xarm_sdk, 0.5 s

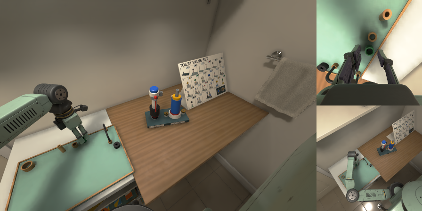R 724 92 854, 0 1 -100, 89 45 1, 44. Base. Camera 228 -44 1341, 65 -40 -64, -52 -85 0
arm.set_servo_cartesian([724.4, 92.4, 853.6, 179.6, -0.2, 116.7])
arm.set_gripper_position(312)
base.move(0.0, 0.0, 0.0)

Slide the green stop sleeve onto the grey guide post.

arm.set_servo_cartesian([724.7, 91.6, 832.1, 179.7, -0.2, 116.6])
